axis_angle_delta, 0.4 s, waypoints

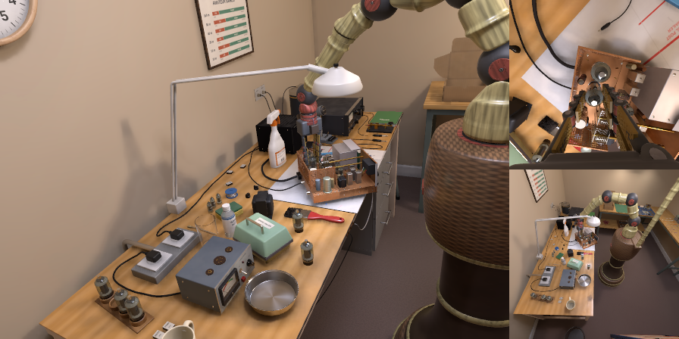R 626 -204 124, 0 0 -100, -70 -72 0, 36. Base. Camera 232 1075 764, 42 -79 -44, -91 -40 -14

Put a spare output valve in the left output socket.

position: -0.1 0.1 -1.4; rotation: -0.32 -0.94 -0.09 0.3; gripper: 2.6
base: 0.0 0.0 0.0
